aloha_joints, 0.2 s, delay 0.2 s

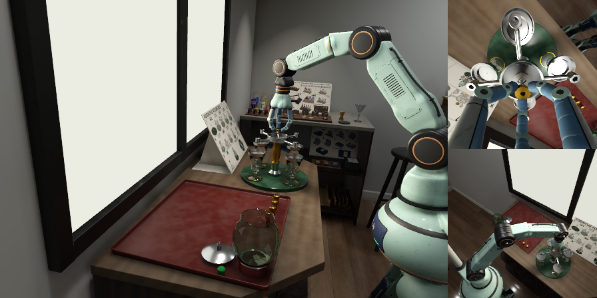R joints 33 31 79 3 66 -136, 478 -311 232, 0 0 -100, -21 98 0, 21, tips 0 -17 146, 16 10 146, -17 10 146. Torso joints 315. Base. Camera 352 1048 562, 25 -92 -31, -96 -27 4
[0.582, 0.543, 1.375, 0.046, 1.152, -2.381, 0.15, 0.000, -0.017, 0.146, 0.016, 0.010, 0.146, -0.017, 0.010, 0.146, 0.315, 0.000, 0.000, 0.000]

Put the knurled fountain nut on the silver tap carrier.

[0.585, 0.553, 1.378, 0.046, 1.139, -2.384, 0.04, 0.000, -0.008, 0.142, 0.002, 0.004, 0.140, -0.002, 0.000, 0.138, 0.315, 0.000, 0.000, 0.000]
